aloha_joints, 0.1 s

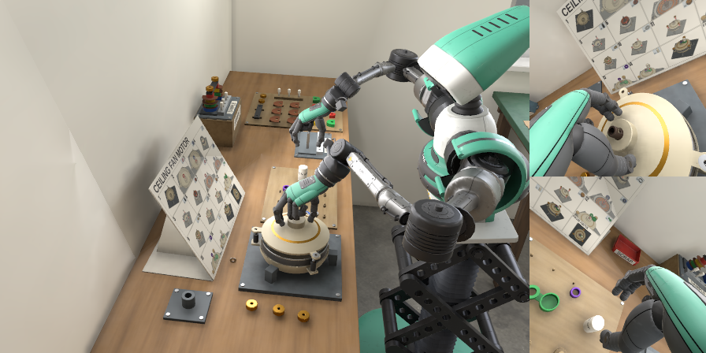R joints 107 76 -93 135 63 -73 62, 448 -215 151, 0 1 -100, 100 1 0, 52, tips 15 14 124, 24 80 125, 7 80 125, -10 40 66, -22 39 60. L joints 108 63 -98 132 57 -84 85, 461 184 135, 1 0 -100, -97 -24 -1, 60, tips 15 -12 124, 23 -87 126, 6 -87 125, -10 -40 66, -22 -39 59. Torso joints 230. Base. Camera 456 1283 926, 7 -85 -52, -99 -10 3
[1.887, 1.101, -1.704, 2.304, 0.995, -1.459, 1.486, 0.63, 0.015, -0.012, 0.124, 0.023, -0.087, 0.126, 0.006, -0.087, 0.125, -0.010, -0.040, 0.066, -0.022, -0.039, 0.059, 1.861, 1.328, -1.620, 2.353, 1.105, -1.277, 1.089, 0.54, 0.015, 0.014, 0.124, 0.024, 0.080, 0.125, 0.007, 0.080, 0.125, -0.010, 0.040, 0.066, -0.022, 0.039, 0.060, 0.230, 0.000, 0.000, 0.000]

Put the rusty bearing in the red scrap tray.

[1.887, 1.101, -1.704, 2.303, 0.995, -1.460, 1.486, 0.62, 0.015, -0.016, 0.124, 0.024, -0.086, 0.126, 0.006, -0.086, 0.125, -0.010, -0.041, 0.065, -0.022, -0.040, 0.059, 1.861, 1.328, -1.620, 2.352, 1.104, -1.277, 1.089, 0.54, 0.015, 0.014, 0.124, 0.024, 0.080, 0.125, 0.007, 0.080, 0.125, -0.010, 0.040, 0.066, -0.021, 0.039, 0.060, 0.230, 0.000, 0.000, 0.000]
